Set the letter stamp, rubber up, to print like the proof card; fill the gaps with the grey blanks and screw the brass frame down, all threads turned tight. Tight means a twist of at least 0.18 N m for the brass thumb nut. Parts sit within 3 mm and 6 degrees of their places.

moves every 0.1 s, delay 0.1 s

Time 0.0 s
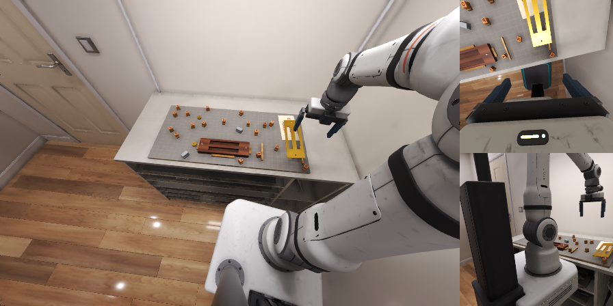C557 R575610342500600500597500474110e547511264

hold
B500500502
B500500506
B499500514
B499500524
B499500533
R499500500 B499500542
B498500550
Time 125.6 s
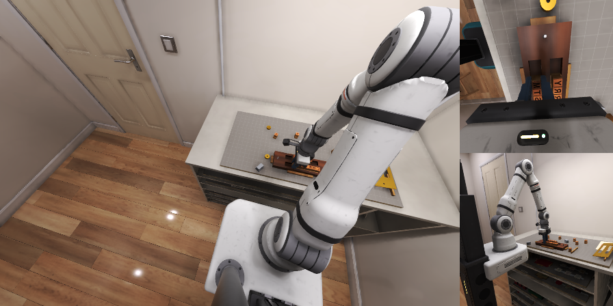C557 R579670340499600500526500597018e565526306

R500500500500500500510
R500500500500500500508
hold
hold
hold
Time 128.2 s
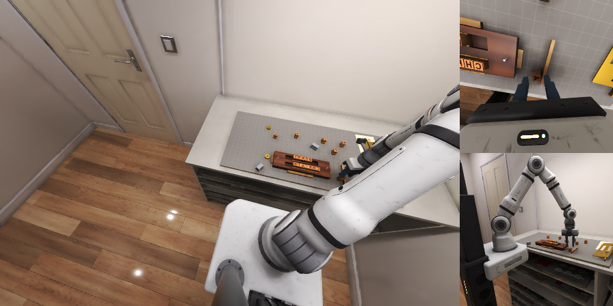C557 R634666324499600500600501503032e593531292

hold
hold
R500502500
R500504500500499500500
R500508500
R500510501500499500500
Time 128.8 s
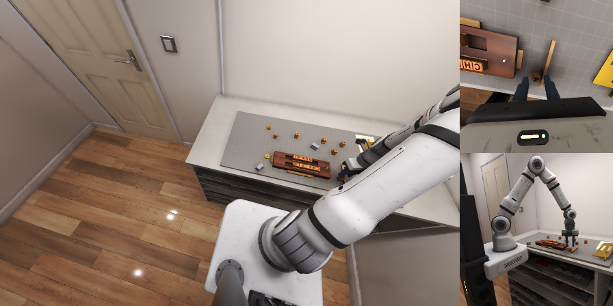C557 R634667324499600500600501504032e593532293

R500512501
R500511500
R500509500
R500505500
R500503500
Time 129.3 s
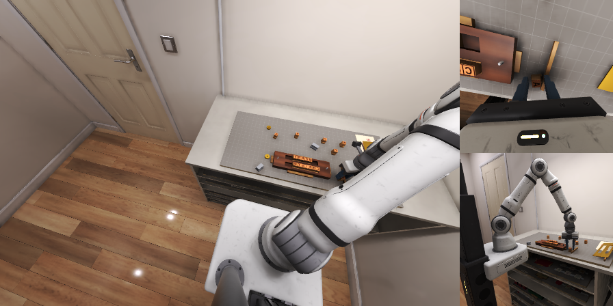C557 R634673324499600500600501505032e596535295

hold
hold
R500499500500500500468
hold
hold
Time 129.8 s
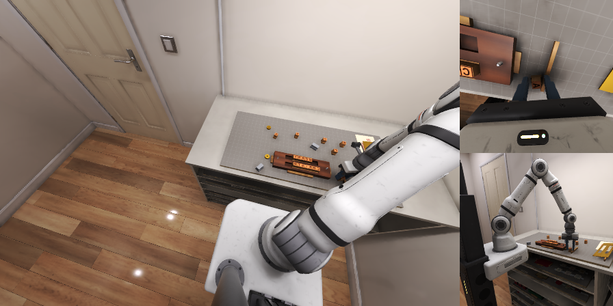C557 R634673324499600500600501505023e596535295

hold
hold
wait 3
R500497500
R500494500
R500487500
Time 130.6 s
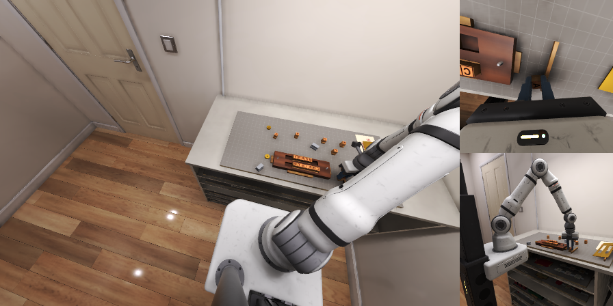C557 R634672324499600500600501505018e596534295

R499482500500499500500
R497478500500498500500
R494478501500496500500
R484480504500491500500
R473485508500484500500
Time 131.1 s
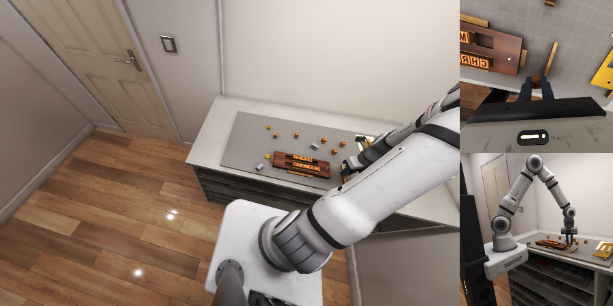C557 R631662325499600500599500512018e588528291

R458491512500475500500
R448496515500468500500
R441499516500465500500
R438499517500463501500
R437500517500462501500
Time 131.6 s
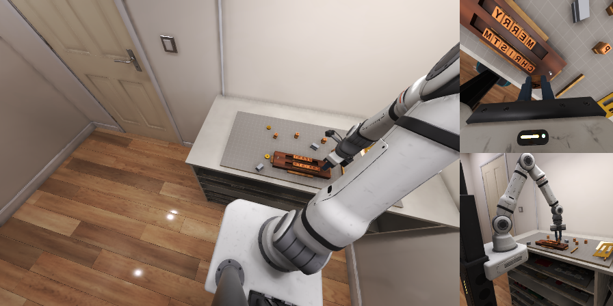C557 R604659332500600499578500563018e573522293

R438500517500463501500
R443500516500466501500
R451501514501471501500
R464505510501478501500
R477508507500486501500
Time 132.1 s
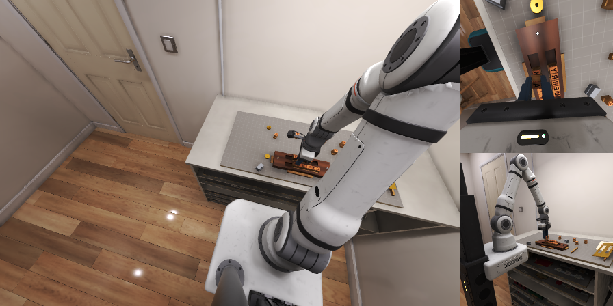C557 R577660340500600500532500595018e560521297

R489511504500493501500
R496512502
R499510500
R500506500
R500503500
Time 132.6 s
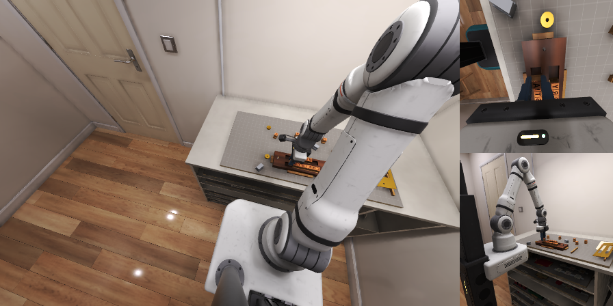C557 R574665341499600500526501597018e560523302

hold
R501501499
hold
R500500500
hold
hold
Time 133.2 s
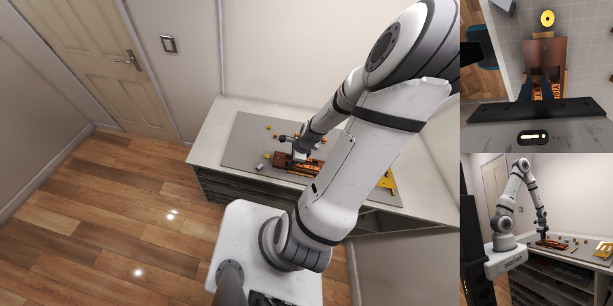C557 R574666341499600500526500597018e561524302

hold
R501501500
R501503500
R502504499
R501505499
R501505500
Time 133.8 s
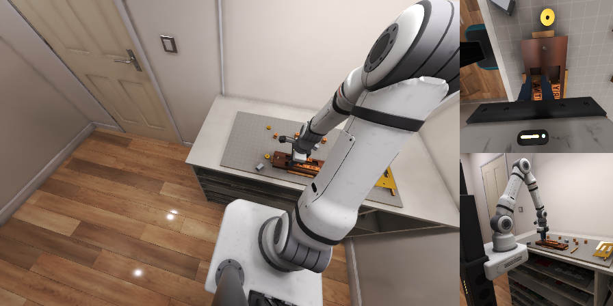C557 R575667341499600500526500597018e562524304

R500505500
R501505500
R500506499
R500505500
hold
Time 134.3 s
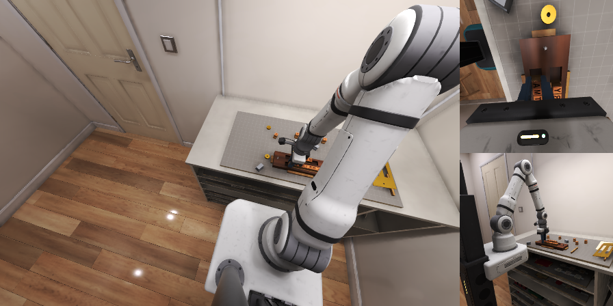C557 R575670341499600500526501597018e563526306

hold
R500500500500500500510
R500500500500500500508
hold
hold
hold
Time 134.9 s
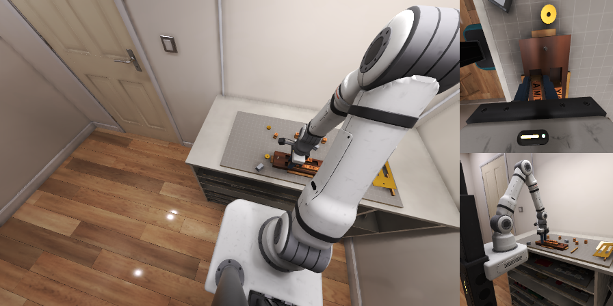C557 R575670341499600500526500597026e563526306

R500497500
R500494500
R500490500
R500486501500500500506
R499485509500502500500
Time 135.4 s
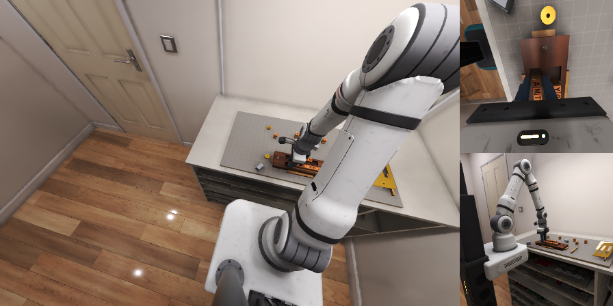C557 R575667341499600500526500597026e561524303

R496488520500504500500
R493493536500508500500
R490497551500511500500
R489499562500514500500
R488500567500515500500
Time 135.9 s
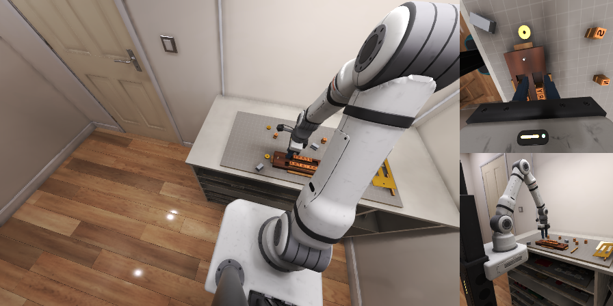C557 R572663358499600500538501592032e558528311

R488501564500514500500
R488502558501513500500
R491504543501510500500
R495507527501506500500
R498507513
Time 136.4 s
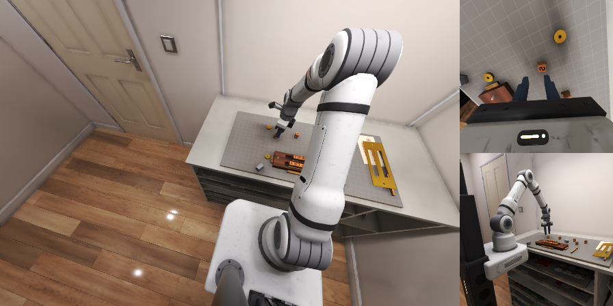C557 R567664385500600499557501582032e556537323

R500505505500501500500
R500503500
hold
hold
hold
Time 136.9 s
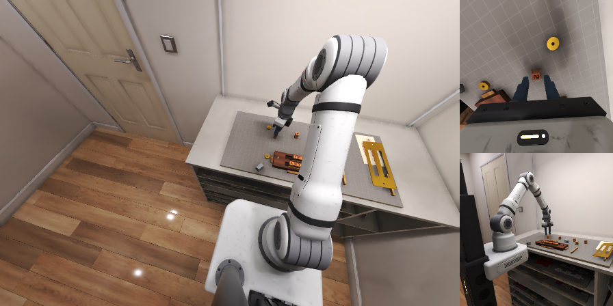C557 R566666389500600499559501581032e556540326

R500500500
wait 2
R500501500
R500504500
R500507500
R500510499
R500511499
